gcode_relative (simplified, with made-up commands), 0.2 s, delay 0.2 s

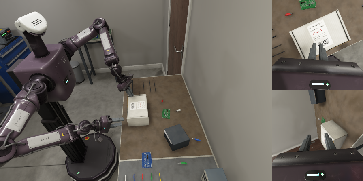R 451 -223 179, 85 38 -35, -38 0 -93, 40. L 510 18 166, 37 -21 -90, -49 -87 0, 8. Base. Camera 605 -809 929, -5 75 -66, 100 -1 -9

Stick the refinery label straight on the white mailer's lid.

T1 G91 G1 X0.4 Y0.0 Z-0.2
T2 G91 G1 X4.1 Y32.5 Z23.0 A0.0 B0.2 C0.0 S55.1
